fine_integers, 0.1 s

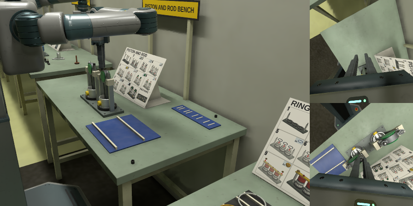R 418 -55 242, 0 0 -100, 69 72 0, 12. L 499 384 326, 0 -1 -100, 96 -29 0, 26. Base. Camera -128 -1360 604, 52 77 -38, 83 -56 1
41767,-5494,24224,11701,29150,-6,1215,49934,38362,32610,25161,18718,-63,2604,0,0,0

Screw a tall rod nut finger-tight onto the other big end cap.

41785,-5559,24100,11704,29155,-26,2615,49935,38366,32610,25181,18696,-62,2604,7,-8,0
